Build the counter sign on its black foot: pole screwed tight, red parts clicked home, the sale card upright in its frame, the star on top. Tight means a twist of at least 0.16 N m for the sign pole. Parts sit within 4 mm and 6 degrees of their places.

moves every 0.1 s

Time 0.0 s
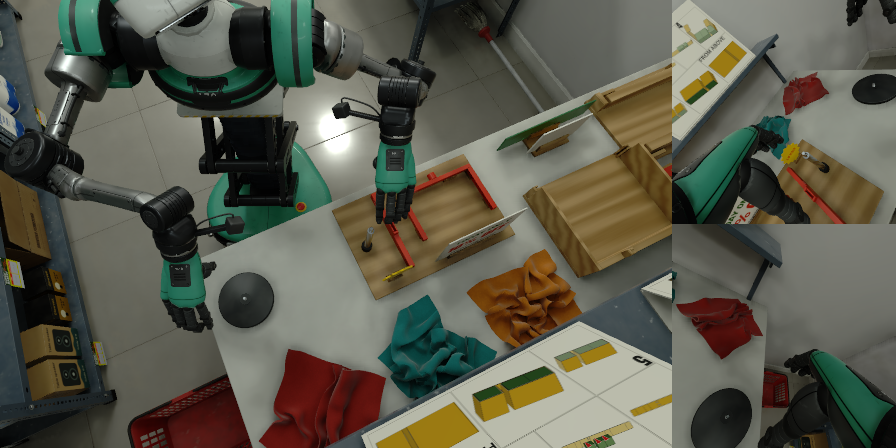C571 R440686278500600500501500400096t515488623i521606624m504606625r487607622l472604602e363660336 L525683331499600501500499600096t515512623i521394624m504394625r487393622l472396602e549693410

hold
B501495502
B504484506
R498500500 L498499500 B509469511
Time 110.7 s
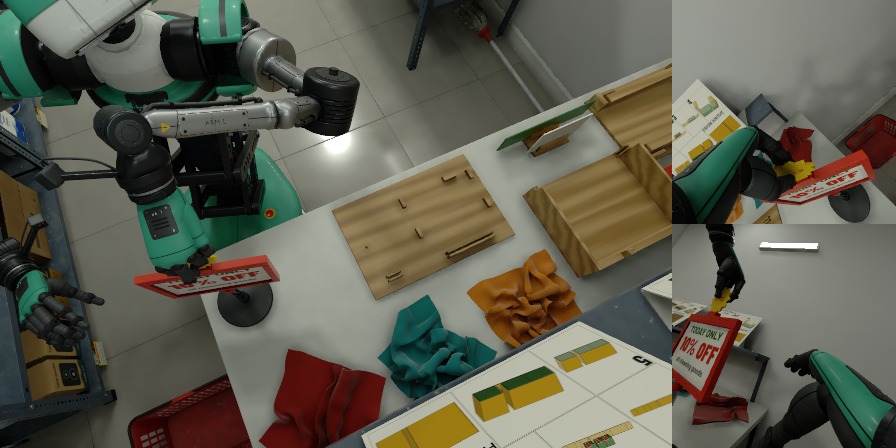C571 R386683269578552466531420448096t515488623i521606624m504606625r487607622l472604602e280671355 L444641284501600498471502596007t515466625i525445626m507443625r490459561l479460555e498633352

Lt500498499r500501503
hold
Li500500499r500500502l500500502
Lt500499500r500500502
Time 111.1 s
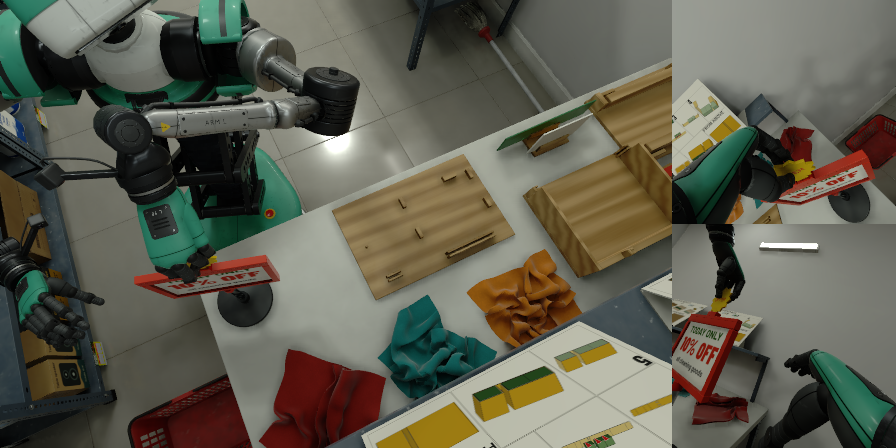C571 R386683269578552466531420448096t515488623i521606624m504606625r487607622l472604602e280671355 L444641284501600498471502596006t515464624i524443626m507443626r491460564l478460557e499633352

hold
Lt500502500i500497500m500497499r500500502l500501501
Lt500508500i500491501m500491500l501501501
Lt500510500i500490501m500490500
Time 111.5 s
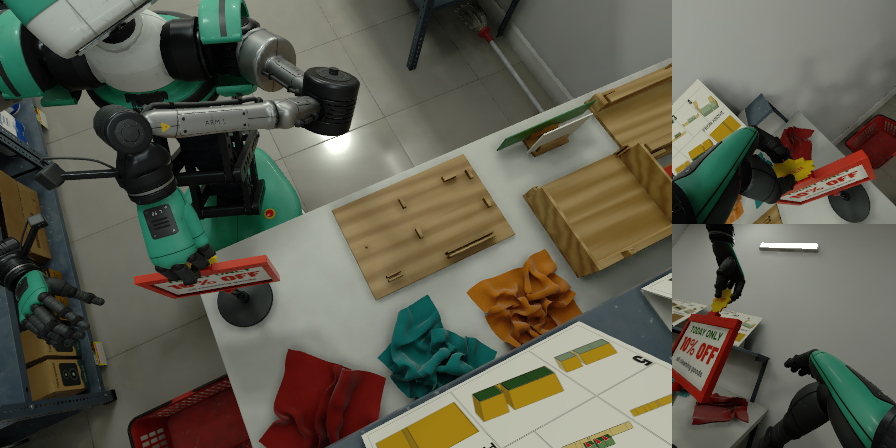C571 R386683269578552466531420448096t515488623i521606624m504606625r487607622l472604602e280671355 L444641284501600498471502596015t515468624i524438626m507438625r491460566l479461560e499633352

Li500493500
hold
hold
L500499500
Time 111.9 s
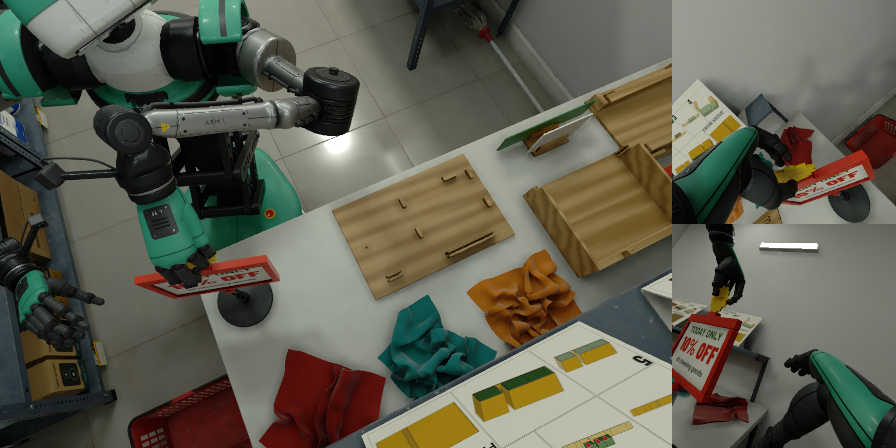C571 R386683269578552466531420448096t515488623i521606624m504606625r487607622l472604602e280671355 L444641284501600498471502596025t515473624i524433625m507433625r491460566l479461560e499633352

L500496500
L500491501
L499484501e496489502
L499478501e494480505
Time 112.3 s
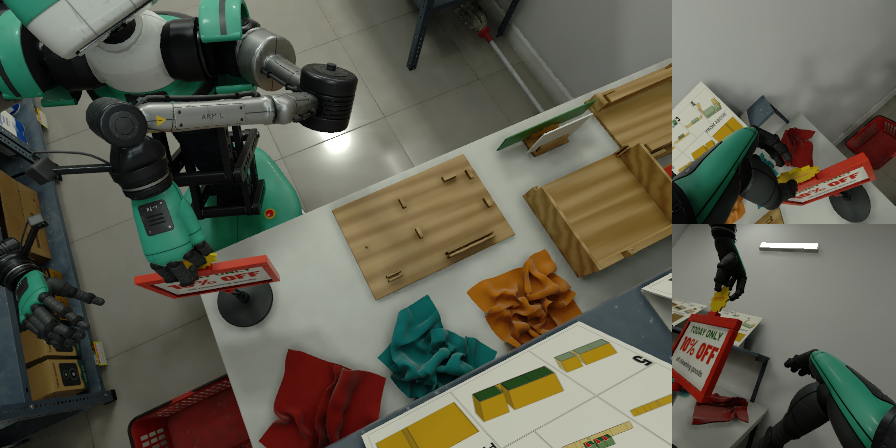C571 R386683269578552466531420448096t515488623i521606624m504606625r487607622l472604602e280671355 L444637284501600498471502596025t515473624i524433625m507433625r491460566l479461560e498631352

L499472501
L500468502e490479504
L502469503e492479507
L507472506e496482509
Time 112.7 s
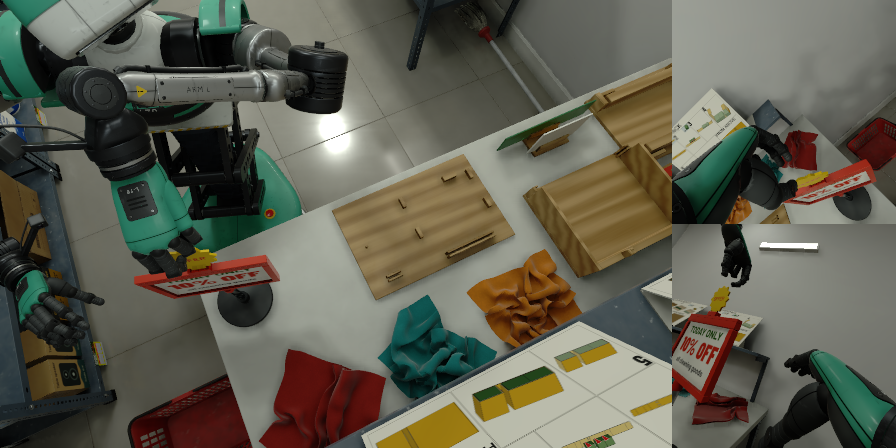C571 R386683269578552466531420448096t515488623i521606624m504606625r487607622l472604602e280671355 L444626284502600499471502596025t515473624i524433625m507433625r491460566l479461560e494622354

L517480514e509489517
L528489522e520496523
L535494526e526503526
L536496526
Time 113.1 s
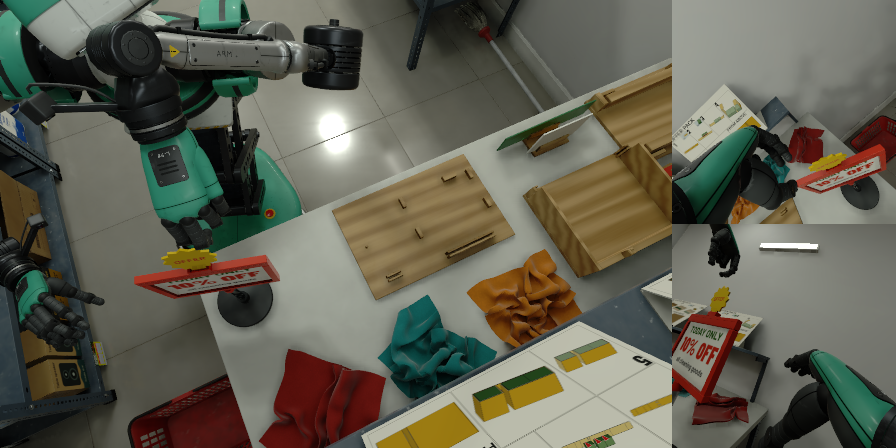C571 R386683269578552466531420448096t515488623i521606624m504606625r487607622l472604602e280671355 L454620292501600498470502596025t515473624i524433625m507433625r491460566l479461560e500620362

L530497523
L523496518e515504518
L513497510e508499513
Le503499505
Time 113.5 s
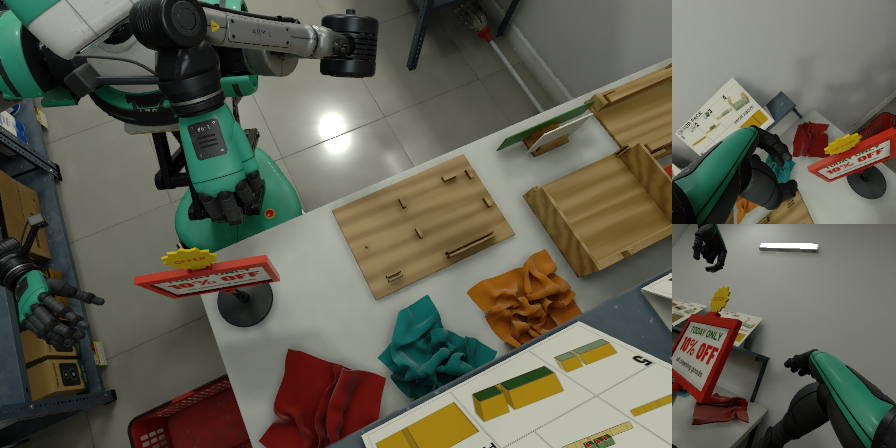C571 R386683269578552466531420448096t515488623i521606624m504606625r487607622l472604602e280671355 L464619300501600498471502596025t515473624i524433625m507433625r491460566l479461560e507622370

hold
hold
hold
hold
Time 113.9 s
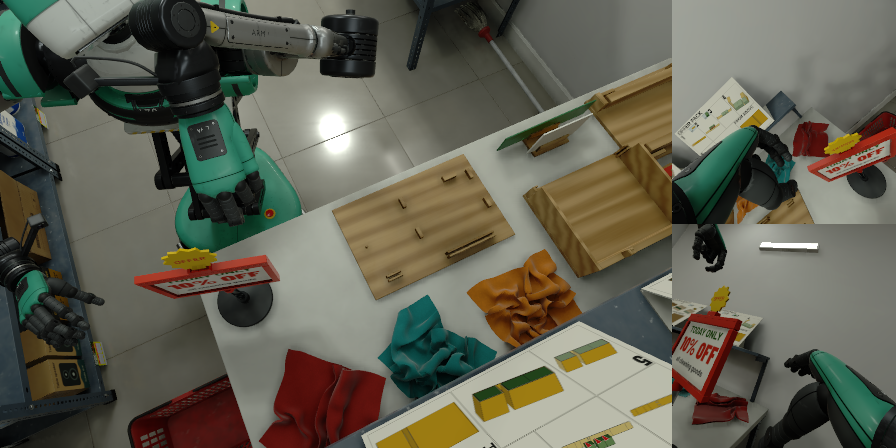C571 R386683269578552466531420448096t515488623i521606624m504606625r487607622l472604602e280671355 L464619299502600498470502596025t515473624i524433625m507433625r491460566l479461560e507622370

L493501495500501500500
L485502489500503500500
L476504481501505500500
L471506476501506500500
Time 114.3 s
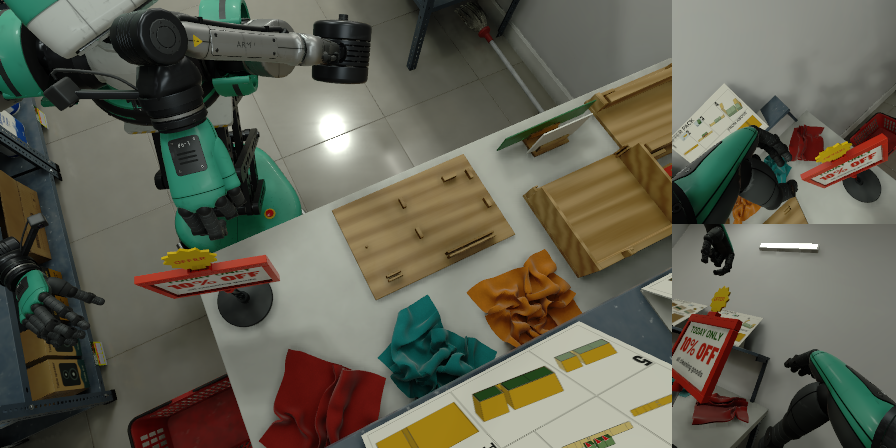C571 R386683269578552466531420448096t515488623i521606624m504606625r487607622l472604602e280671355 L459620295501600499474501597025t515473624i524433625m507433625r491460566l479461560e504621366

L468506474501506500500
L469506475501506501500
L475511481500505501500e486498487
L483516487500503500500
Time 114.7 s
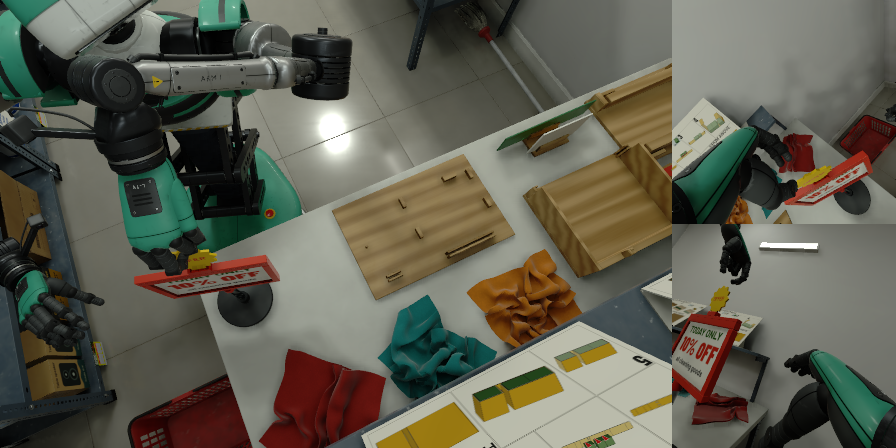C571 R386683269578552466531420448096t515488623i521606624m504606625r487607622l472604602e280671355 L445624285501600501483499599025t515473624i524433625m507433625r491460566l479461560e496620358

L492521494
L497525498
L500526500
L501524500
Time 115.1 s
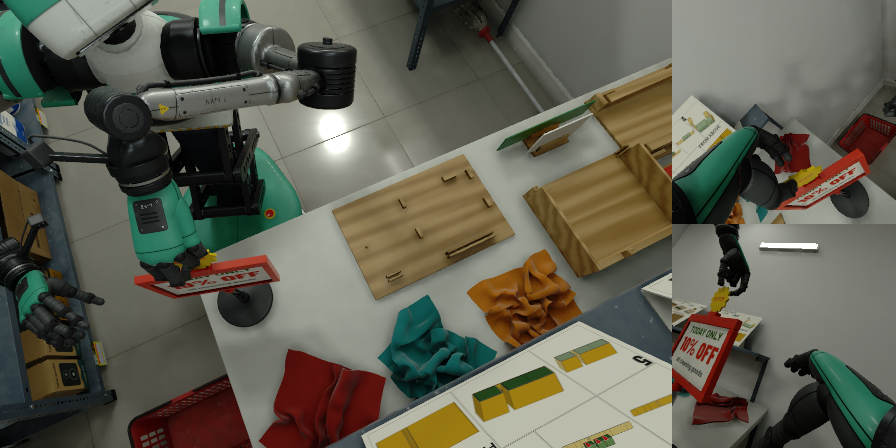C571 R386683269578552466531420448096t515488623i521606624m504606625r487607622l472604602e280671355 L444633284501600501483500599025t515473624i524433625m507433625r491460566l479461560e498624357

L500520500
L500516500
L500511501
L500508501
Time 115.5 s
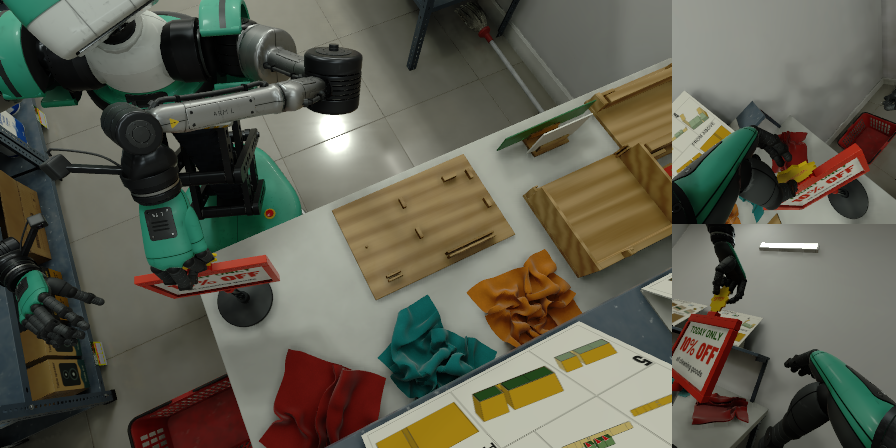C571 R386683269578552466531420448096t515488623i521606624m504606625r487607622l472604602e280671355 L444641284501600501483500599025t515473624i524433625m507433625r491460566l479461560e500627357

L500504500
hold
hold
Lt500494500i500505500m500506500
hold
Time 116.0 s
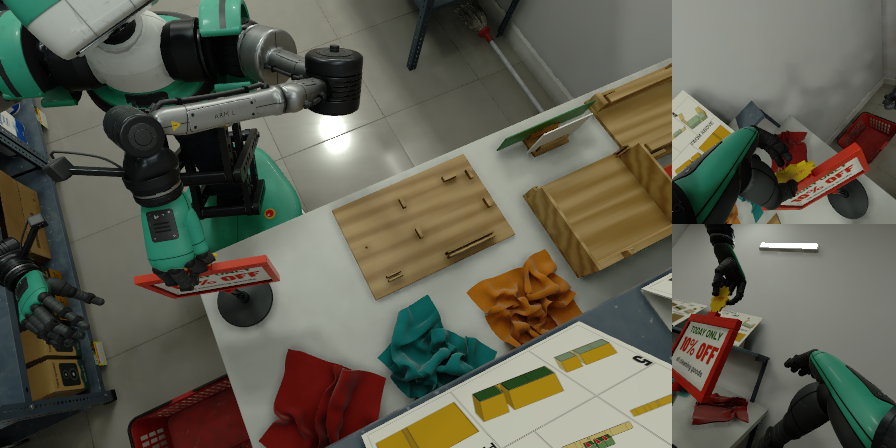C571 R386683269578552466531420448096t515488623i521606624m504606625r487607622l472604602e280671355 L444641284501600501483499599024t515473625i524434625m507434626r491460566l479461560e501627357

Lt500494500i500505500m500506500
Lt500495500i500505500m500506500
Lt500495500i500505500m500506500
Lt500495500i500505500m500506500
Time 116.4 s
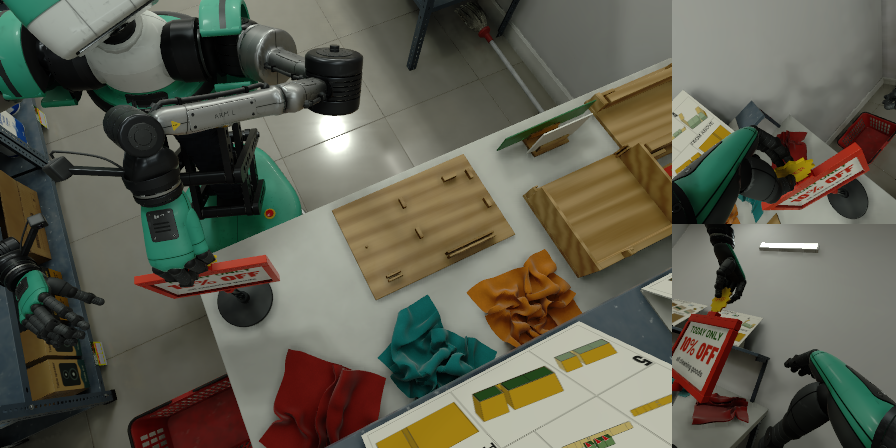C571 R386683269578552466531420448096t515488623i521606624m504606625r487607622l472604602e280671355 L444641284501600501483499599009t515465625i524441625m507442626r491460566l479461560e501627357

Lt500495500i500505500m500506500
Lt500495500i500505500m500505500
Lt500499500i500506500m499501500
Lt500496498i499501499m499503498r499500499
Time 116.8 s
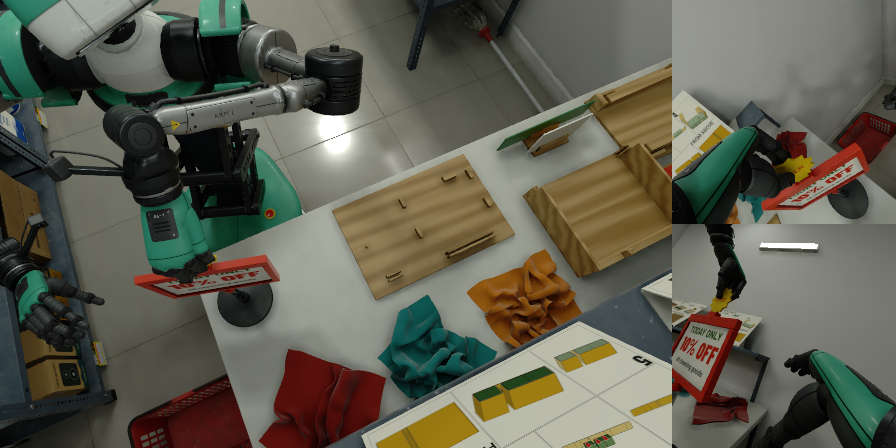C571 R386683269578552466531420448096t515488623i521606624m504606625r487607622l472604602e280671355 L444641284501600501483500599001t515463625i524446626m507447626r491460566l479461560e501627357

Lt500495498r499500498l500500498
Lr500500497
Lr500500497l500500497
Li500501500
hold
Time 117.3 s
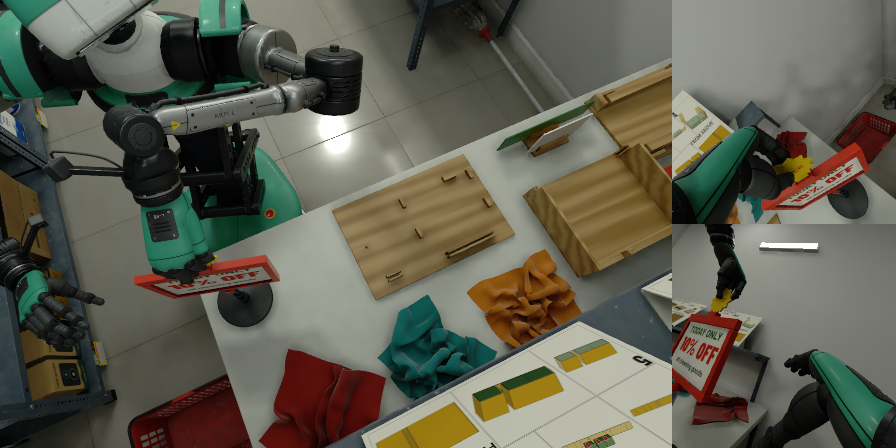C571 R386683269578552466531420448096t515488623i521606624m504606625r487607622l472604602e280671355 L444641284501600501483500599001t515462625i524445625m506447626r490460563l479461557e501627357

hold
L500500500500503500500
L499500500500505500500r500499499l500499499
L499500501500504500500
hold
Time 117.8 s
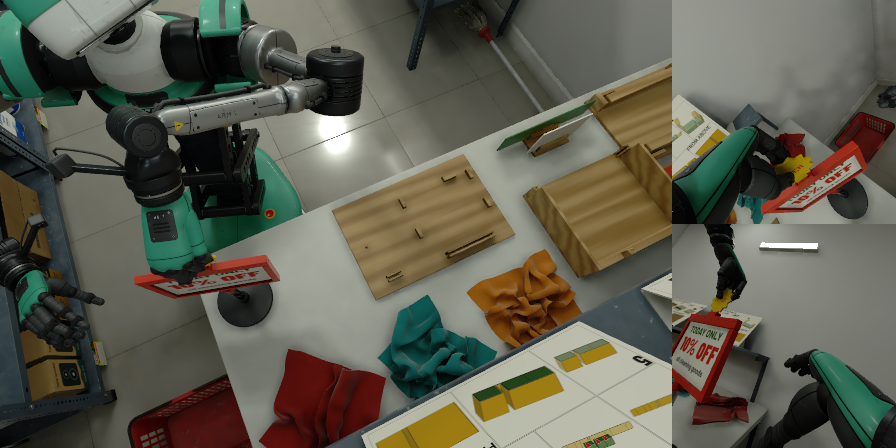C571 R386683269578552466531420448096t515488623i521606624m504606625r487607622l472604602e280671355 L444641284501600501488500599001t515462625i524445625m506447626r490459562l478460556e501628357

hold
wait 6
Lt500497499m500502499
Lt500499500i500501500m500501500
Lt500501500i500499500m500499500
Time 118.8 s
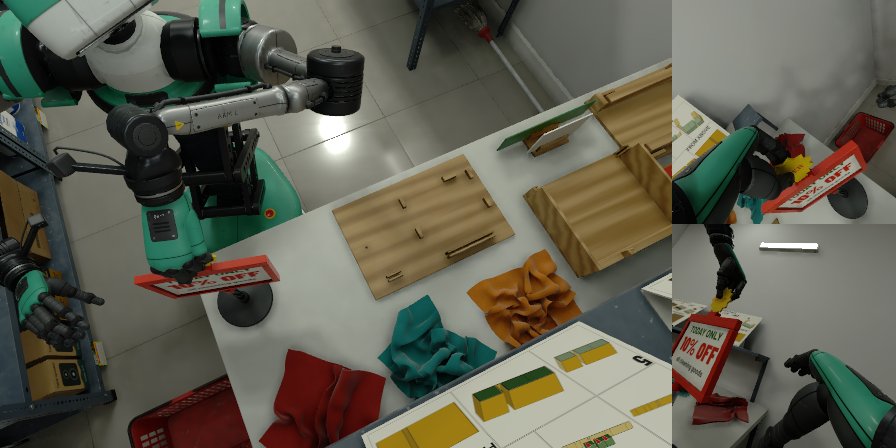C571 R386683269578552466531420448096t515488623i521606624m504606625r487607622l472604602e280671355 L444641284501600501488500599002t515462625i524445626m506447626r490459562l478460556e501628357

Lt500501500i500498500m500498500
Lt500501500
Lt500501500
Lm500498500r500500501l500500501
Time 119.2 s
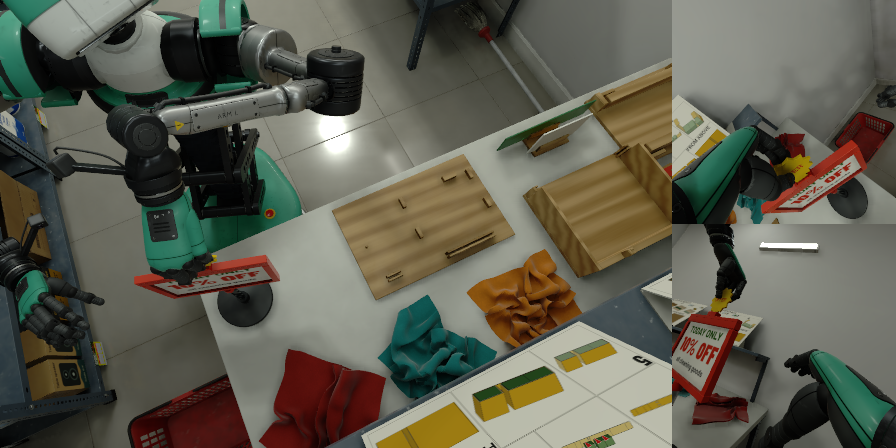C571 R386683269578552466531420448096t515488623i521606624m504606625r487607622l472604602e280671355 L444641284501600501488499599005t515464625i524443626m506445626r490459562l478460556e501628357

Lt500500499r500500502l500500502
Lt500499500
Lr500500502
Lr500500502l500500501
